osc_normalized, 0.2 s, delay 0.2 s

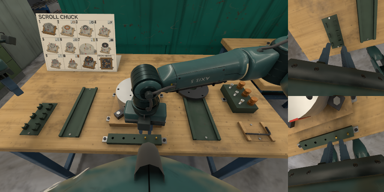R 320 4 938, 0 0 -100, -7 -100 0, 18. L 409 444 1027, 1 0 -100, -49 -87 -1, 29. Base. Head 2 47. Camera 109 2 1330, 68 2 -73, 3 -100 0

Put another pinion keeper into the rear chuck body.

[0.001, 0.000, -0.033, 0.000, 0.000, 0.000, 0.68, 0.000, 0.000, 0.000, 0.000, 0.000, 0.000, 0.48, 0.000, 0.000, 0.000, 0.000, 0.000]
